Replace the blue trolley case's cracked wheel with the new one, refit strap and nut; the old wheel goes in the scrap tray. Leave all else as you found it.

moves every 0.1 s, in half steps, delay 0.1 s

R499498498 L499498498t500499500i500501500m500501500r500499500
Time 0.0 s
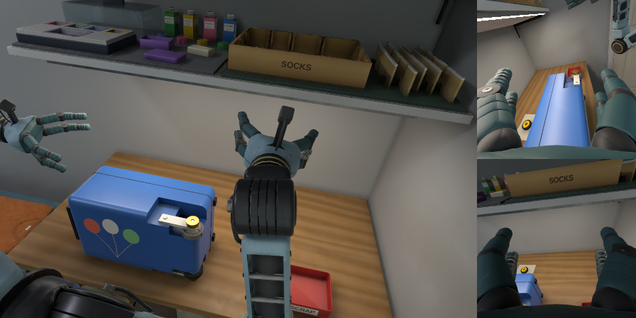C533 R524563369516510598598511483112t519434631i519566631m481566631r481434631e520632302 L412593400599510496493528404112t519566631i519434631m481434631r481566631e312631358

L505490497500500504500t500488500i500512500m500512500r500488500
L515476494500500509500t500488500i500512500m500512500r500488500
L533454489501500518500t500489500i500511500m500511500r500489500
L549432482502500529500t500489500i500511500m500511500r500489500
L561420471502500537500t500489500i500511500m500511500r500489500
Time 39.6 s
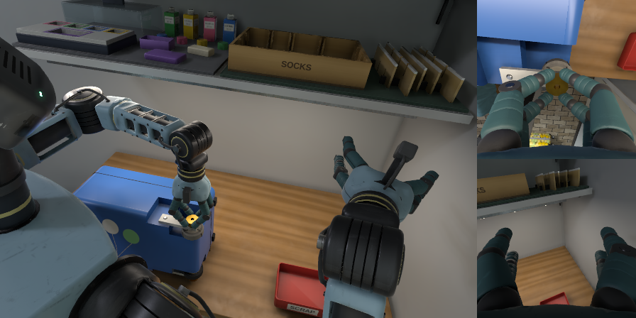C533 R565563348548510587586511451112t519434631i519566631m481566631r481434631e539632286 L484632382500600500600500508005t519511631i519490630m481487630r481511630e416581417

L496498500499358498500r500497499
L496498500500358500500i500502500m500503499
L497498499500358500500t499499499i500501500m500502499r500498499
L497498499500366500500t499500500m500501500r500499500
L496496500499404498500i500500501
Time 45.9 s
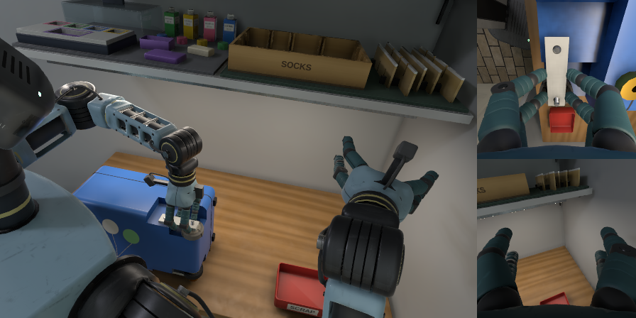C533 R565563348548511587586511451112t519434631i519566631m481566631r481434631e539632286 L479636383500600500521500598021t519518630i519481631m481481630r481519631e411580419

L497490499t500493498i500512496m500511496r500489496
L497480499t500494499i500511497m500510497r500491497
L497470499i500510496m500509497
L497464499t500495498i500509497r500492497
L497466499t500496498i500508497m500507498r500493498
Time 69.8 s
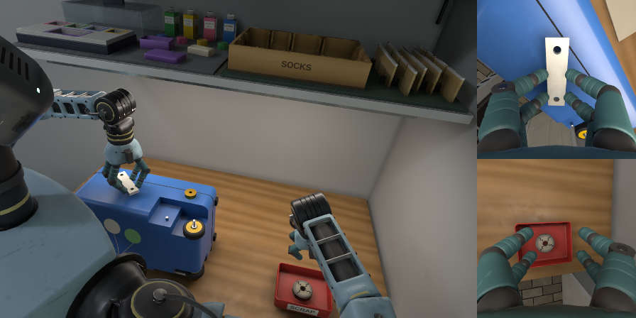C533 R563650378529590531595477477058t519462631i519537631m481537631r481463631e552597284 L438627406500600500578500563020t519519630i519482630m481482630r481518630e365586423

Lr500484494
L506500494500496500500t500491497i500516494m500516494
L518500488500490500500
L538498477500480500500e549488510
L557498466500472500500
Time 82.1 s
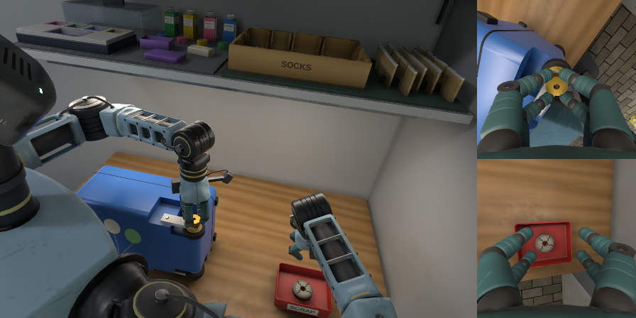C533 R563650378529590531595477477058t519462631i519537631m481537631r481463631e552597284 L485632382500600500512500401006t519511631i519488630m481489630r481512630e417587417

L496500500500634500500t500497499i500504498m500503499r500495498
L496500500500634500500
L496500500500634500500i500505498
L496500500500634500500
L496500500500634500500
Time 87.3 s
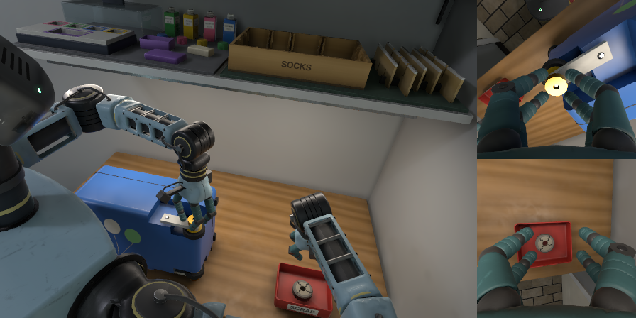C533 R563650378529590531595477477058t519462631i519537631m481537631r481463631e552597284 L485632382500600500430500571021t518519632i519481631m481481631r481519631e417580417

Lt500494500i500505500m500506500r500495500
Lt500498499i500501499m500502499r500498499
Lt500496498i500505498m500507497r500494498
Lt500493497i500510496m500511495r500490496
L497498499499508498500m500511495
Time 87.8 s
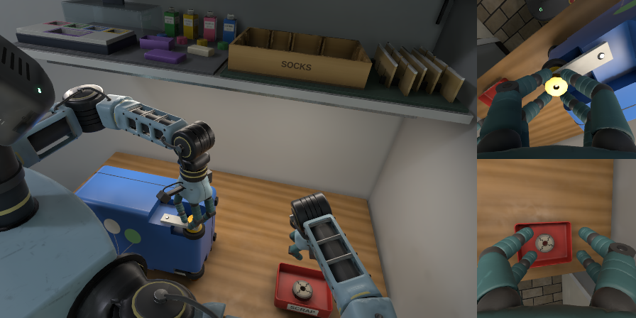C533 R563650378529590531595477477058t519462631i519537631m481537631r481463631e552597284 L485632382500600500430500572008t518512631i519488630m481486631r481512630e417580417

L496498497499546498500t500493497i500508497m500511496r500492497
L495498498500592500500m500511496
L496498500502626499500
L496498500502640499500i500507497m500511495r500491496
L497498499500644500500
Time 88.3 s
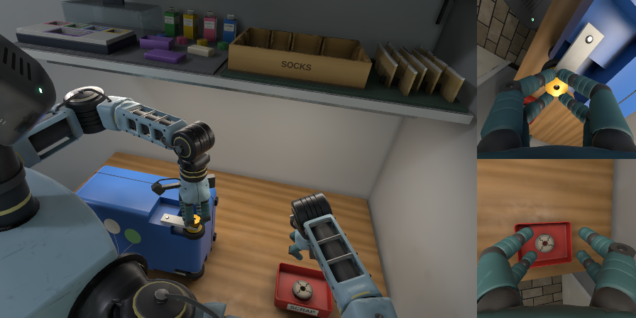C533 R563650378529590531595477477058t519462631i519537631m481537631r481463631e552597284 L485632382500600500484500599001t519508629i519491629m481488630r481511629e416582417

L497498499500644500500
L497498499500644500500
L497498499502644499500
L497498499502644499500
L496498497502646499500
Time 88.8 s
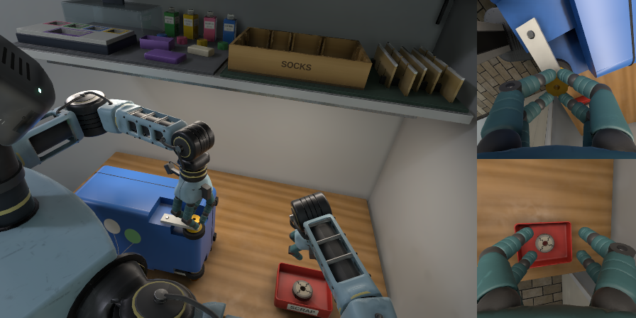C533 R563650378529590531595477477058t519462631i519537631m481537631r481463631e552597284 L485632382500600500577500564000t519508629i519492629m481489630r481511629e417584417

L496498497500646500500
L496498497500646500500
L496498497500644500500
L496498497500644500500
L496498497500644500500
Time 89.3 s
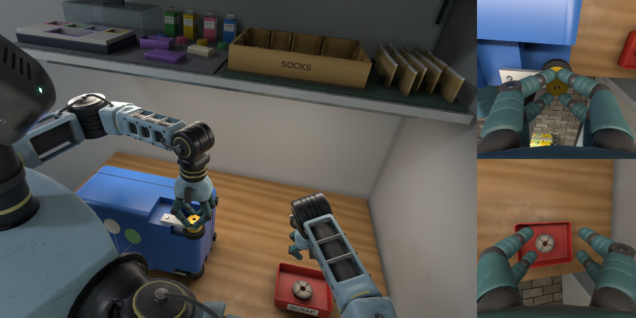C533 R563650378529590531595477477058t519462631i519537631m481537631r481463631e552597284 L485632382500600500594500465000t519508629i519492629m481489630r481511629e417585417

L496498497500644500500
L496498497500644500500
L496498497500644500500
L496498497500646500500
L495498498500646500500
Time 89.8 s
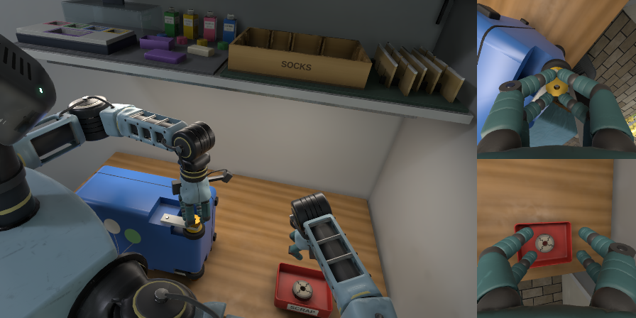C533 R563650378529590531595477477058t519462631i519537631m481537631r481463631e552597284 L485632382500600500517500401000t519508629i519492629m481489630r481510629e417587417

L495498498500646500500
L495498498500644500500
L495498498500644500500
L495498498500644500500
L495498498500644500500
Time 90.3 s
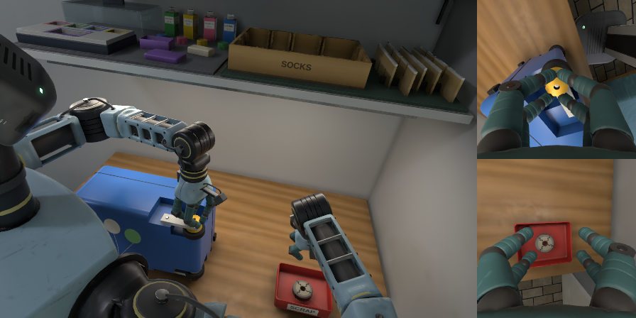C533 R563650378529590531595477477058t519462631i519537631m481537631r481463631e552597284 L485632382500600500423500436000t519508629i519492629m481489630r481510629e417588417

L495498498500644500500
L495498498500644500500
L495498498500638500500m500510496r500492497
L495498498500598500500t499500500i500502499m500506498r500496499
L495498498500554500500t500506501i500495501m500498500r500503501
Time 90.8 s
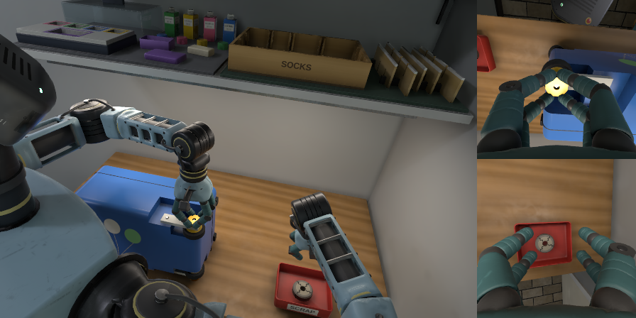C533 R563650378529590531595477477058t519462631i519537631m481537631r481463631e552597284 L485632382500600500404500528001t519508629i519491629m481488630r481510629e417589417

Lt500510502i500490502m500493501r500508502
Lt500510502i500490502m500493501r500509501
Lt499507501i500492502m500494501r500508501
Lt500503500i500496501m500497500r500503500
Li500499500m500499500
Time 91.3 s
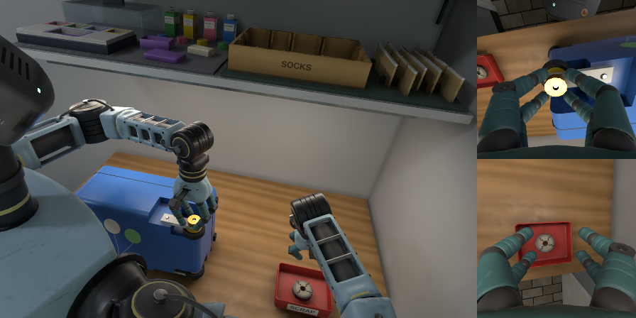C533 R563650378529590531595477477058t519462631i519537631m481537631r481463631e552597284 L485632382500600500407500536023t519520631i519481631m481480631r481520631e417589417

Lt500499500
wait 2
L497498499500454500500
L497498499500408500500
L497498499500370500500
L497500499500358500500
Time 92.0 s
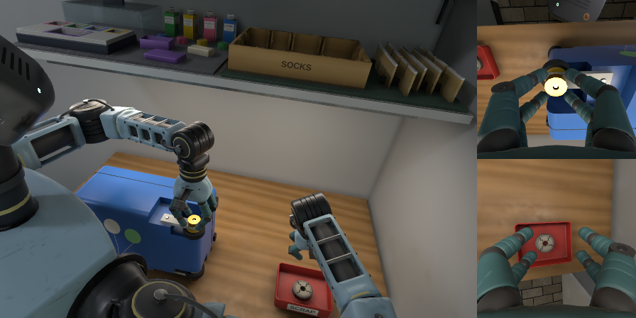C533 R563650378529590531595477477058t519462631i519537631m481537631r481463631e552597284 L485632382500600500401500516022t519519631i519481631m481480631r481519631e418588417

L496500500500356500500
L496500500500356500500
L497498499500356500500
L497498499500356500500
L497498499500356500500
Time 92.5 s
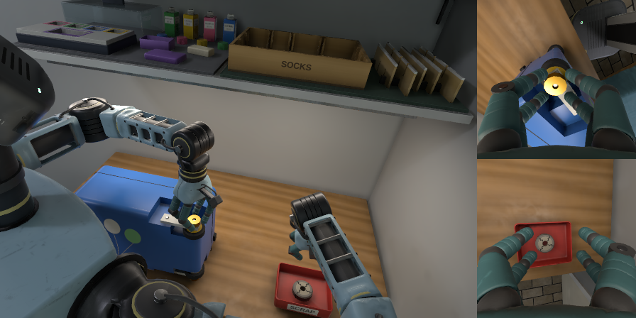C533 R563650378529590531595477477058t519462631i519537631m481537631r481463631e552597284 L485632382500600500444500417022t519519631i519481631m481480631r481519631e417587417

L497500499502356499500
L497500499502356499500
L497498499502356499500
L497498499499356498500
L497498499499356498500
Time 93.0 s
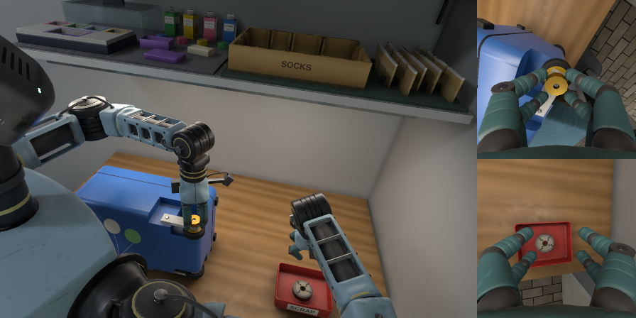C533 R563650378529590531595477477058t519462631i519537631m481537631r481463631e552597284 L485632382500600500543500410022t519519631i519481631m481480631r481519631e417586417

L497500499499356498500
L497500499500356500500
L497498499500354500500
L497498499500354500500
L497498499500356500500
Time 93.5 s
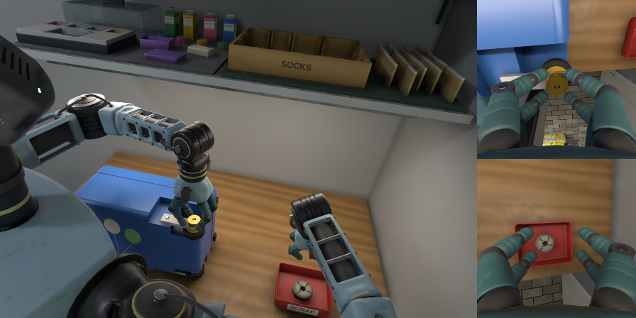C533 R563650378529590531595477477058t519462631i519537631m481537631r481463631e552597284 L485632382500600500600500492022t519519631i519481631m481480631r481519631e417585417

L496500500500356500500
L496500500500356500500
L497500499500356500500
L497498499500356500500
L497498499499356498500
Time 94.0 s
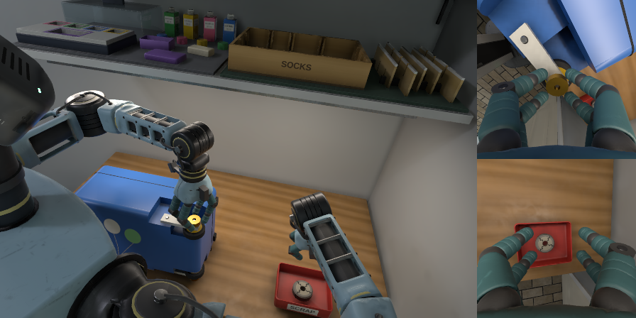C533 R563650378529590531595477477058t519462631i519537631m481537631r481463631e552597284 L485632382500600500565500576022t519519631i519481631m481480631r481519631e417583417

L497498499499356498500
L497498499499356498500
L497500499498356501500
L497500499498362501500
L497500499500402500500
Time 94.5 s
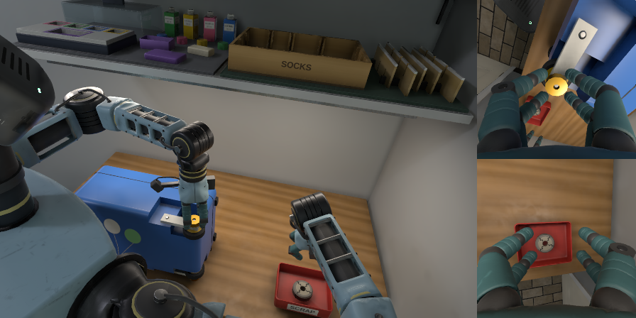C533 R563650378529590531595477477058t519462631i519537631m481537631r481463631e552597284 L485632382500600500467500595022t519519631i519481631m481480631r481519631e416581417

L497498499500446500500
hold
Lt500495500i500505500m500505500r500496500
hold
Lt500495500m500505500r500496500
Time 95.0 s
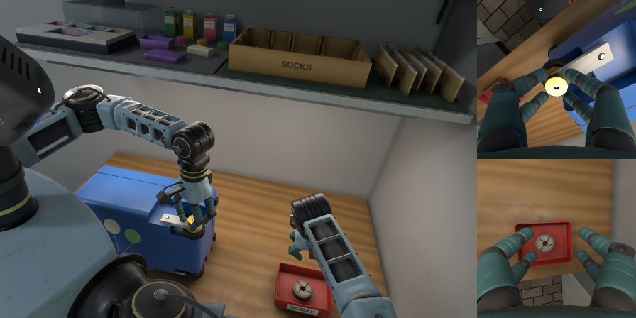C533 R563650378529590531595477477058t519462631i519537631m481537631r481463631e552597284 L485632382500600500430500572020t519518631i519482631m481481631r481519631e417580417

Lt500497500i500504500m500504500r500496500
Lt500498499i500504499m500504499r500496499
Lt500495498i500508497m500509497r500492497
L496500500500508500500t500493497i500512495m500512495r500488495
L496498500500546500500t500495498i500509496m500509496r500490496
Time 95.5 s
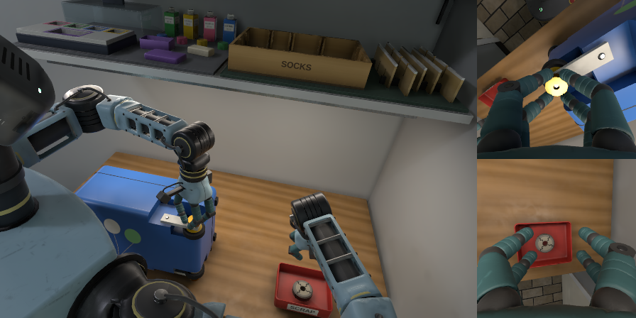C533 R563650378529590531595477477058t519462631i519537631m481537631r481463631e552597284 L485632382500600500430500572005t519510630i519489630m481489630r481513630e417580417

L496498500500592500500t500496498m500509496
L495498498500626500500t500498499i500505498m500507497r500494498
L495498498501640497500t500497499i500507497m500508497r500493497
L495498498501644497500t500496499i500508497m500509496r500492497
L495498498500644500500r500491497
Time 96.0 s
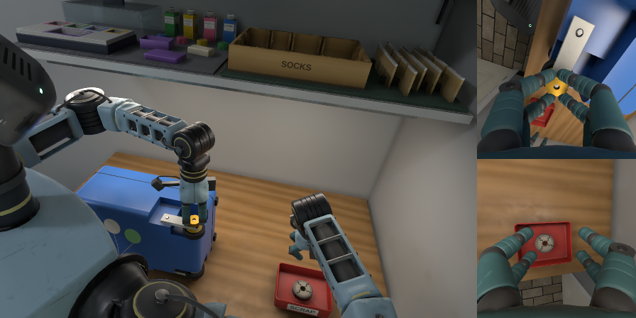C533 R563650378529590531595477477058t519462631i519537631m481537631r481463631e552597284 L485632382500600500505500600000t519508629i519492629m481491629r481510629e416582417

L496498500500644500500i500508497
L496498500500644500500t499497499i500507498m500507497r500492497
L496498500502646499500t499498499i500505498m500505498r500494498
L496498500502646499500t499499500i500503499m500503499r500496499
L497498499502644499500t499500501i500501500m500502500r500498500
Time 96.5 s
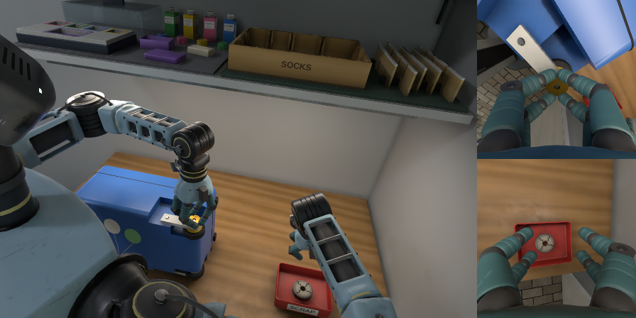C533 R563650378529590531595477477058t519462631i519537631m481537631r481463631e552597284 L485632382500600500589500546000t519508629i519492629m481491630r481510630e417584417

L497498499500644500500t499501501m500501500r500499500
L497500499500644500500i500500501
L496500497500646500500t500501500m500499500
L496500497500646500500i500499500r500499500
L496500497500644500500t500502500
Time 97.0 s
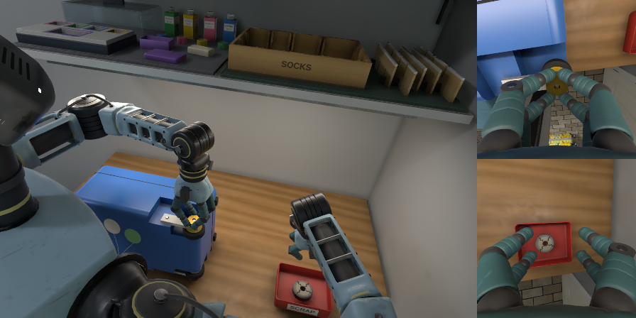C533 R563650378529590531595477477058t519462631i519537631m481537631r481463631e552597284 L485632382500600500589500455002t519509630i519491630m481491630r481511630e417585417

L496500497500644500500
L496500497500644500500m500499500r500499500
L495500498500644500500
L496500500500644500500m500501500
L496500500500644500500t499499500i500503499r500498499
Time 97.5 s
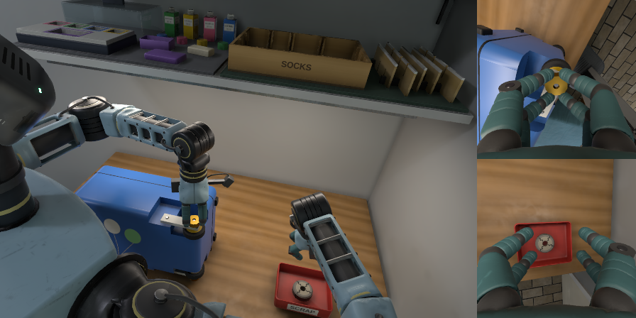C533 R563650378529590531595477477058t519462631i519537631m481537631r481463631e552597284 L485632382500600500496500400005t519511630i519489630m481490630r481511631e417587417

L496500500500646500500m500502499r500497499
L495500498500646500500
L497500499500646500500i500502499r500499499
L497500499500644500500i500502500m500501500
L497500499500644500500i500501500
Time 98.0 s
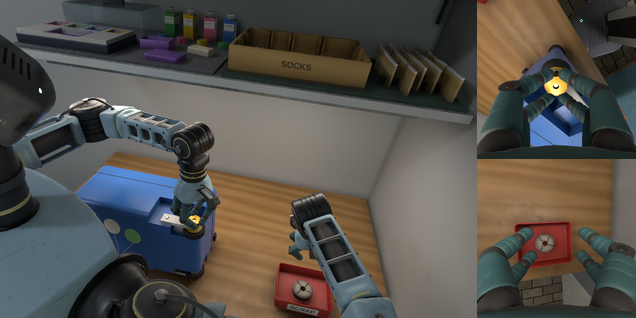C533 R563650378529590531595477477058t519462631i519537631m481537631r481463631e552597284 L485632382500600500411500454005t519510630i519489630m481490630r481510630e417588417

L496500497500644500500t500501500m500500501r500500501
L496500497500636500500m500499500
L496500497500598500500t500502500i500499500m500498500r500502500
L496500497500554500500t500506501i500495500m500494500r500506500
Lt500508501i500492501m500492501r500508501
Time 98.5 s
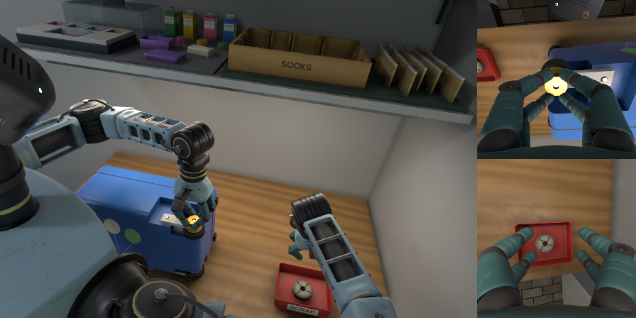C533 R563650378529590531595477477058t519462631i519537631m481537631r481463631e552597284 L485632382500600500406500534009t519513631i519488631m481488630r481512631e417589417

Lm500492501r500507501
Lm500494500r500504500
Li500498500m500497500
Lm500499500
hold
hold
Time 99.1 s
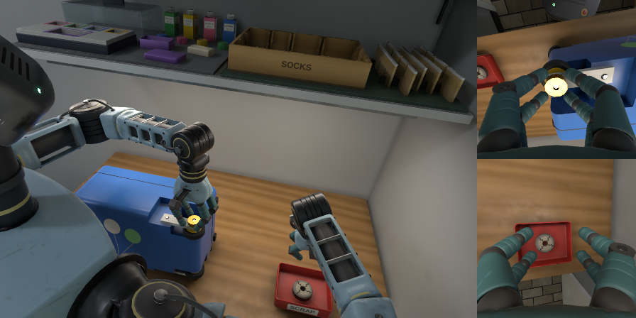C533 R563650378529590531595477477058t519462631i519537631m481537631r481463631e552597284 L485632382500600500407500536022t519519631i519481631m481480631r481519631e417589417

hold
L497498499500454500500m500501500
L497498499500408500500
L497500499500370500500
L496500500500358500500
L496500500500356500500
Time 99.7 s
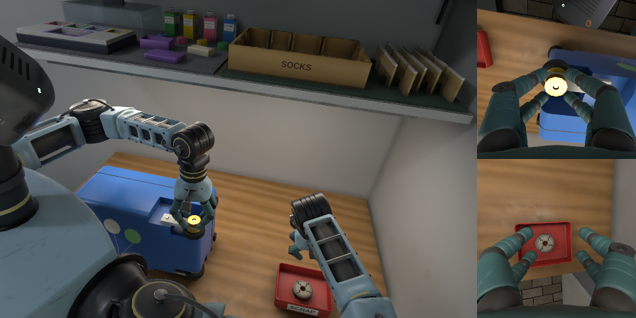C533 R563650378529590531595477477058t519462631i519537631m481537631r481463631e552597284 L485632382500600500401500487022t519519631i519481631m481481631r481519631e418588417

L496498500500356500500
L497498499500356500500
L497498499500356500500
L497498499502356499500
L497500499502356499500
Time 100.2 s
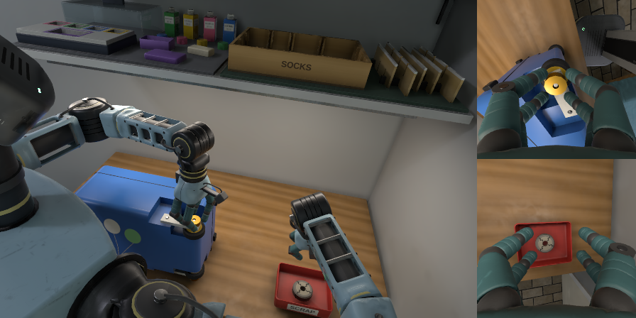C533 R563650378529590531595477477058t519462631i519537631m481537631r481463631e552597284 L485632382500600500462500408022t519519631i519481631m481481631r481519631e417587417

L497500499500356500500
L497500499499354498500
L497498499499354498500
L497498499500356500500
L497498499500356500500
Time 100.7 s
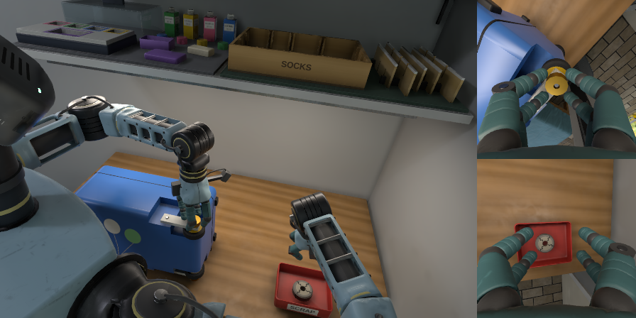C533 R563650378529590531595477477058t519462631i519537631m481537631r481463631e552597284 L485633382500600500552500415022t519519631i519481631m481481631r481519631e417586417

L497500499500356500500
L497500499500356500500
L497498499500356500500
L497498499500356500500
L497498499500356500500
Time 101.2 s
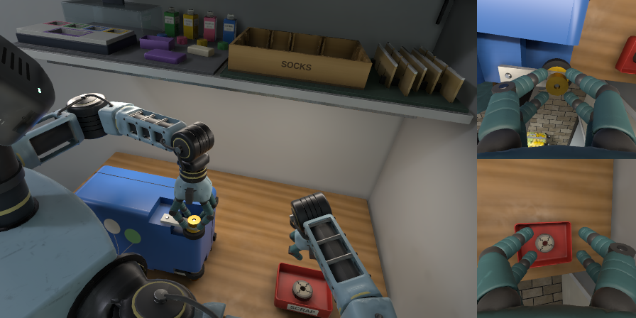C533 R563650378529590531595477477058t519462631i519537631m481537631r481463631e552597284 L485632382500600500599500513022t519519631i519481631m481481631r481519631e417585417

L497500499500356500500
L497500499500356500500
L497500499500356500500
L497498499500356500500
L497498499500354500500
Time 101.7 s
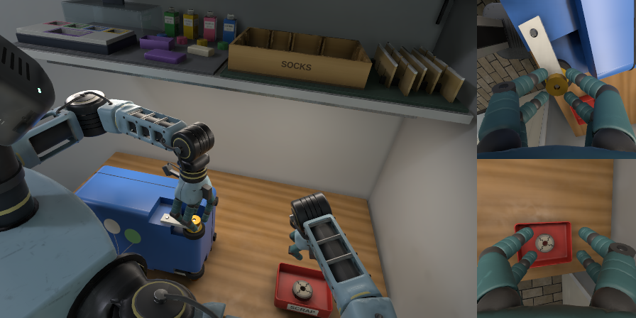C533 R563650378529590531595477477058t519462631i519537631m481537631r481463631e552597284 L485633382500600500539500592022t519519631i519481631m481481631r481519631e417583417

L496498500500354500500
L496500500499356498500
L496500500499364498500
L497498499499402498500
L497498499
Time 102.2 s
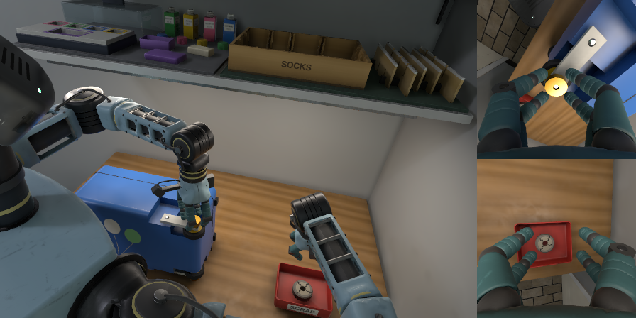C533 R563650378529590531595477477058t519462631i519537631m481537631r481463631e552597284 L485633382500600500442500581022t519519631i519481631m481481631r481519631e416581417

L497498499500482500500
Lt500495500i500506500m500505500r500495500
hold
Lt500494500i500506500m500505500r500495500
Lt500498499i500503499m500502499r500498499
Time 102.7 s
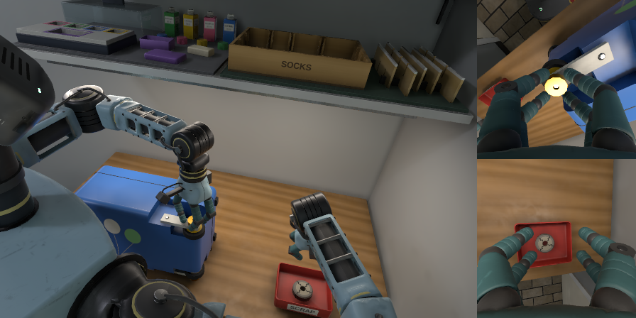C533 R563650378529590531595477477058t519462631i519537631m481537631r481463631e552597284 L485632382500600500430500572013t519515631i519485631m481485631r481515631e416580417

Lt500495498i500507497m500507498r500493498
Lt500493497i500512495m500511496r500489496
L497500499500508500500t500493497i500512495m500512495r500488495
L497498499500546500500
L497498499500590500500i500508497m500511495r500488495
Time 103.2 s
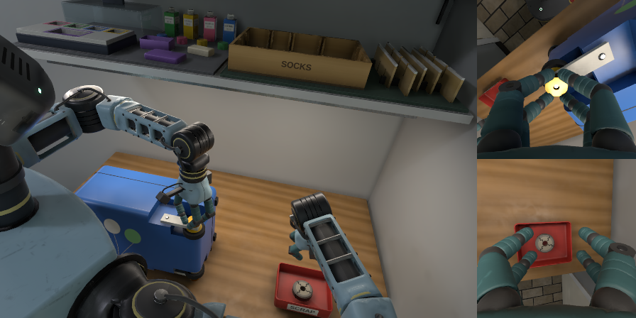C533 R563650378529590531595477477058t519462631i519537631m481537631r481463631e552597284 L485633382500600500432500574000t519508629i519492629m481489630r481512630e416581417

L497498499500626500500i500506497
L497498499500640500500
L497498499500644500500m500510496
L496498497500644500500
L496498497500644500500t499498500
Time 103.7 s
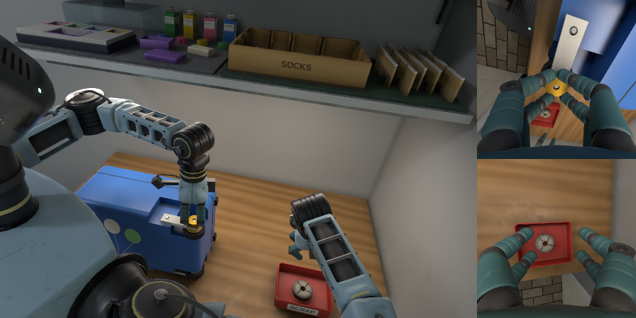C533 R563650378529590531595477477058t519462631i519537631m481537631r481463631e552597284 L485633382500600500515500599000t519508628i519492629m481490630r481512630e417583417

L496498500502644499500t499497500i500508497
L496498500502646499500t499497499i500509497r500490496
L496498500500646500500i500508497
L497498499500646500500t499499500i500505498m500505498r500493498
L497498499500644500500t499500500i500503499m500503499r500495498
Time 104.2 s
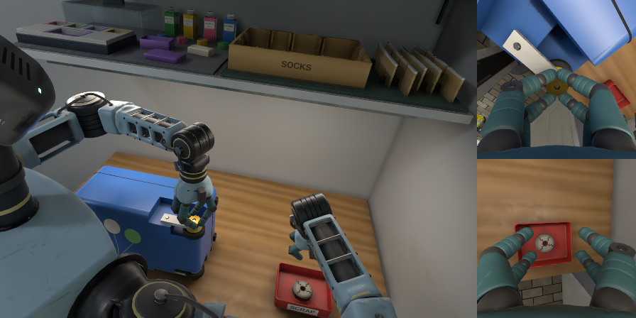C533 R563650378529590531595477477058t519462631i519537631m481537631r481463631e552597284 L485633382500600500589500546000t519507629i519493629m481492629r481511630e417584417

L497498499499644498500t499501501i500502500m500502500r500496499
L496500497500644500500i500501500m500501500r500497499
L496500497500644500500t499502501i500499500r500498500
L496500497500644500500m500500499
L496500497500644500500m500499500r500498500
